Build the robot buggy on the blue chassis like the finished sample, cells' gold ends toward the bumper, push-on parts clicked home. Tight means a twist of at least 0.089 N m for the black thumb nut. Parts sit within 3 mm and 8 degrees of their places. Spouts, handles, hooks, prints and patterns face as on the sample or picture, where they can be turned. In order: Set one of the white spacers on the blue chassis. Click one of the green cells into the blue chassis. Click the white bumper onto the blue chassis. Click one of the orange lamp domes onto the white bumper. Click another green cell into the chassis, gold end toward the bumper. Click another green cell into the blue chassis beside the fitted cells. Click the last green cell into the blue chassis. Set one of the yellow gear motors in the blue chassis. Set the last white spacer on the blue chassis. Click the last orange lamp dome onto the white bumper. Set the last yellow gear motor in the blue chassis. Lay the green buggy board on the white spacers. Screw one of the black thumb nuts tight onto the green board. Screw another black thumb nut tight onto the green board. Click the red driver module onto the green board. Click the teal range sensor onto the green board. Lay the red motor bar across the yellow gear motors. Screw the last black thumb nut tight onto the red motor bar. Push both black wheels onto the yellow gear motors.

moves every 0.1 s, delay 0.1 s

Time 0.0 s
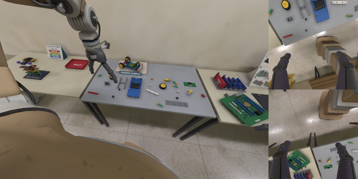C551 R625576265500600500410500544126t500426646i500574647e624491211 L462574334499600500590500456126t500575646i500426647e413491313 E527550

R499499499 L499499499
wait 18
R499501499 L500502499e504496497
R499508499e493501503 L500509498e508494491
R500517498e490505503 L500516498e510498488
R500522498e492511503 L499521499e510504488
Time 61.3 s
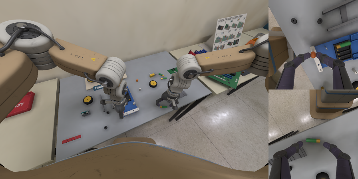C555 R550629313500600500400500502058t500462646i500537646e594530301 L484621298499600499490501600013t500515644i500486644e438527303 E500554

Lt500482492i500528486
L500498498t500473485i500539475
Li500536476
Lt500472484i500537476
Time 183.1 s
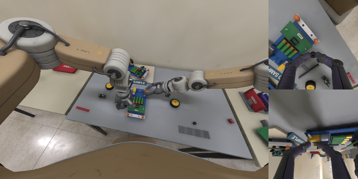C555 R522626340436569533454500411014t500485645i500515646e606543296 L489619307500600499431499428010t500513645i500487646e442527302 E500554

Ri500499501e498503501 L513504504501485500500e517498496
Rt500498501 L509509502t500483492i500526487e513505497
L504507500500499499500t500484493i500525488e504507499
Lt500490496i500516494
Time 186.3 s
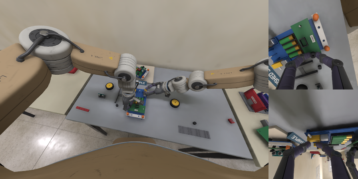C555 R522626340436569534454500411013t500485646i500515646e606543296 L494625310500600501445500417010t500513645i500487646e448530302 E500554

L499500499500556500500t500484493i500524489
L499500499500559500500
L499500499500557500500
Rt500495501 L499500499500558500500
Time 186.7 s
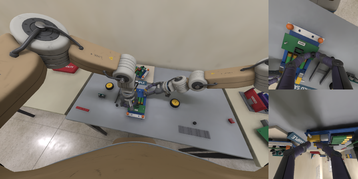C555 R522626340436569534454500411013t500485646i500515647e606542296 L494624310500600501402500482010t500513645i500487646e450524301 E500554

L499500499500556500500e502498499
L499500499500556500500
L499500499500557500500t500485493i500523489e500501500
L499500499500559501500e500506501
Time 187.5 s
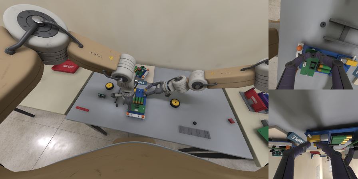C555 R522625340436569533454500411014t500485646i500515646e606542296 L493624310500600499507501600010t500514645i500487646e450522300 E500554

L500500499500558500500e501501500
L500500498500558500500e502504500
L499500498500557500500e501501500
Ri500504502 L499500498500558500500e503500499
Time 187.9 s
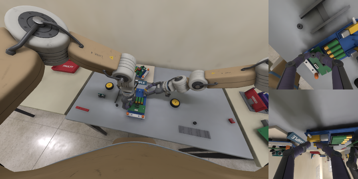C555 R522626340436569534454500411014t500485646i500515646e606542296 L494624310500600499574501567010t500514645i500487646e451522300 E500554

L499500498500559500500e501502500
L499500498500557500500e501502500
Rt500501500 L499500498500556500500e501501500
Rt500504499 L499500498500557500500e501502500
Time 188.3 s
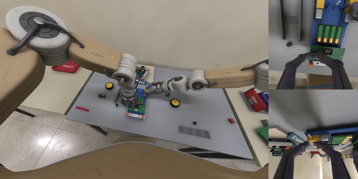C555 R522625340435569533454500411018t500480648i500515647e606542295 L494624310499600500599501487010t500514645i500487646e451521300 E500554

L499500498500556500500e499504501
L499500498500557500500
Rt500501499 L499500498500557500500
L498500498500544500500t500492497i500512496
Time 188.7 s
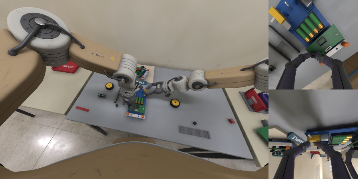C555 R522626340435569533454500411015t500484647i500515646e606542295 L494624310499600500546501411010t500514645i500487646e452520299 E500554

L498499499500522500500t500501500i500501500
Lt500502500i500498500
Lt500504500i500496500
Rt500501500 Lt500504500
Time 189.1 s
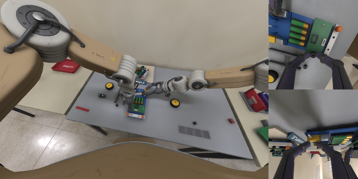C555 R522626340435569533454500411015t500484646i500515646e606542296 L494624310499600500517501401014t500516646i500485646e453519299 E500554

Lt500503500i500497500
Li500498500
Lt500501500i500498500
Li500498500
Lt500501500
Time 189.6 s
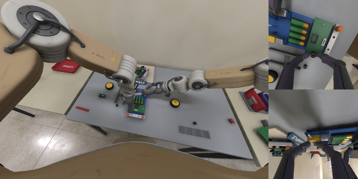C555 R522626340435569533454500411015t500484646i500515647e606542296 L494624310499600500518500402022t500520645i500481646e453519299 E500554

L499496498500497500500
L499492498500490499500
L499491498500476499500
Rt500502500 L500491499500458500500
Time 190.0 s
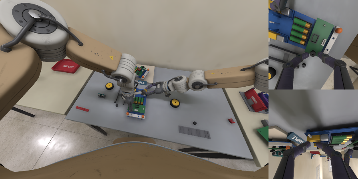C555 R522626340435569533454500411015t500484646i500515647e606542296 L494622310500600500529500404024t500520645i500480646e452518299 E500554

L500494499500446500500
Rt500502499 L500497500500444500500
L500498500500443500500
L499499499500442499500
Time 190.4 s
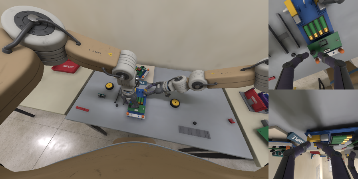C555 R522626340435569533454500411014t500484646i500515647e606542295 L494620310500600500593500464024t500520645i500480646e449523301 E500554

Ri500503502 L499499499500442499500
L499499499500443500500
L499499500500442500500e499506501
L499499500500442500500e501500500
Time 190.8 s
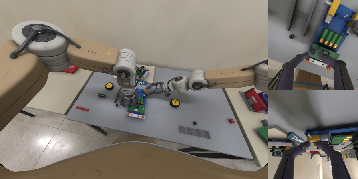C555 R522626340435569533454500411014t500484646i500515647e606542295 L494620310500600500593500538024t500520645i500480646e447527301 E500554

L499499499500442500500e501501500
L499499499500442500500e501499501
L498499499500443500500
L498498500500443500500e500501500
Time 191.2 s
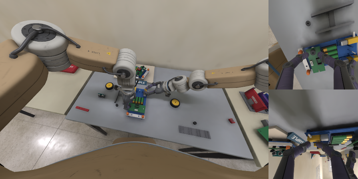C555 R522625340435569533454500411014t500484646i500515647e606542295 L494620310500600500530500595024t500520645i500480646e447527301 E500554

L499499499500442499500e499500501
L499499498500444500500e501501500
L498499498499443500500e501497500
L499499499500443499500
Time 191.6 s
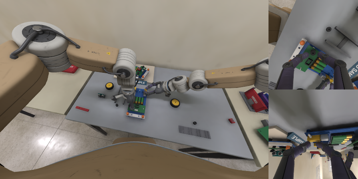C555 R522625340435569533454500411014t500484646i500515647e606542295 L493620310500600500437500578024t500520645i500480646e447527301 E500554

L499499499500442500500e501499500
L499499499500442500500e502499500
L499498499500442500500e500501501
Ri500502501 L498499498500442499500e498499500
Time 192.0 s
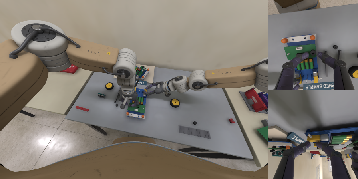C555 R522625340435569533454500411014t500484646i500515647e606542295 L493620310500600500401500513024t500520645i500480646e447527301 E500554

L499499498500442499500e499500500
L499499499500443500500e501499501
L499499499500443500500
L500499498500443500500
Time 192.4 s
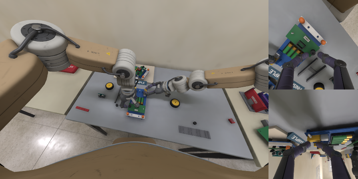C555 R522626340435569533454500411014t500484646i500515647e606542295 L493620310500600500427500431024t500520645i500480646e447527301 E500554

L500499498500457499500e498508501
L499499499500480500500
L499499499500495500500
L499499499
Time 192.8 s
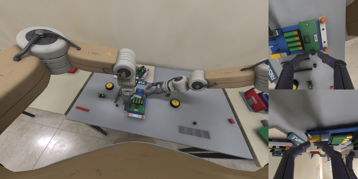C555 R522626340435569533454500411014t500484646i500515647e606542295 L494621310500600500470500405024t500520645i500480646e446530302 E500554

hold
L499500499500502500500
L499503498500504500500
L499506498500506499500
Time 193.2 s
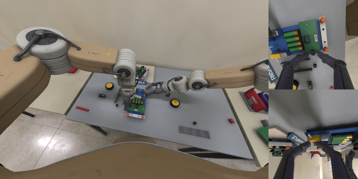C555 R522626340435569533454500411014t500484646i500515647e606542295 L494621310500600500467500406024t500520645i500480646e446531302 E500554

Rt500502499 L499506499500507499500
L498504500501506500500t500496500i500505500
L499501499501504500500
L499500499500503500500
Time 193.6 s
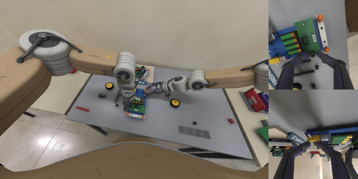C555 R522626340435569533454500411015t500484646i500515647e606542295 L493624310500600500460500408020t500518645i500482646e446532302 E500554

Rt500503500 L499499499500502500500t500496501i500500501
L499499499500503500500i500499500
L499500498500504500500t500496501
L499500499500516500500t500497499i500506498
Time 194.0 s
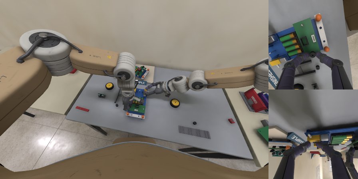C555 R522626340435569533454500411014t500485647i500515647e606542295 L493624309500600500455500411015t500514647i500482647e446532302 E500554

L499500499500537500500t500492496i500515495
Rt500502499 L499499500500551500500t500487493i500523490
Ri500501501 L499499499500557500500t500485492i500524489e505485499
L499499499501556500500t500485493
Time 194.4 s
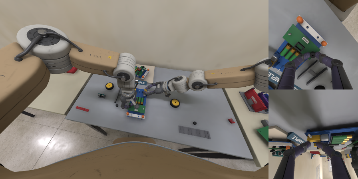C555 R522626340435569533454500411014t500485647i500515647e606542295 L493624310500600500414500450011t500513645i500486646e447529302 E500554

L498499499501557500500
Rt500502498 L499499499500557500500
L499499499500556500500
L499499499500558500500
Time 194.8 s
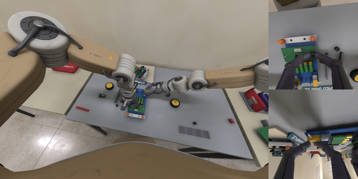C555 R522626340435569533454500411015t500484646i500515646e606542295 L493624310501600500410500543010t500513645i500486646e450522300 E500554

L499499499500557501500e505496498
L499499499501556501500e501502500
Rt500503499i500496499 L500499499501557500500e501503500
Rt500507498i500489496 L500499499500557500500e501502500
